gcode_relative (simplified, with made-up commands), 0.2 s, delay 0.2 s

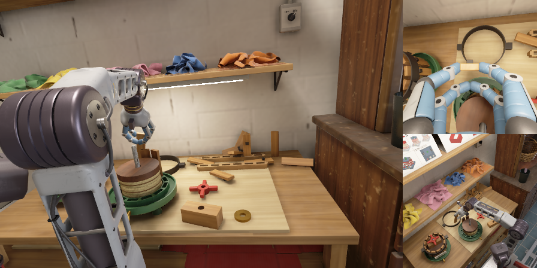R 727 105 204, 49 23 -84, 9 -97 -21, 26, tips 19 -21 146, 18 21 146, -18 6 141, -18 -6 141. Base. Camera -54 -240 458, 94 14 -31, 11 -99 -11

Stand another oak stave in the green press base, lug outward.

G91 G1 X-24.7 Y0.4 Z-6.2 A-4.8 B0.9 C7.4 S11.2
